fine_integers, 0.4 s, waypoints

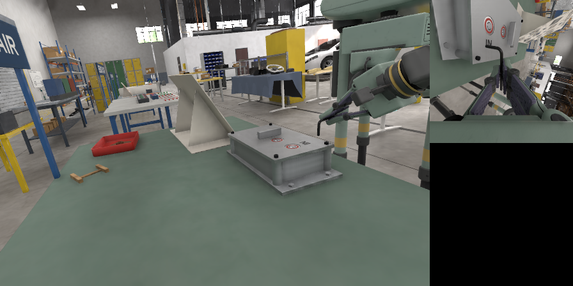R 528 10 997, -21 -83 -52, -9 -51 86, 4. Base. Camera 1071 246 1139, -60 -74 -30, -75 65 -12
52799,1011,99746,21072,-2207,-1651,404,0,0,0

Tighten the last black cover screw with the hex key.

58982,-3862,99824,20857,3963,1642,1,22,-30,-2
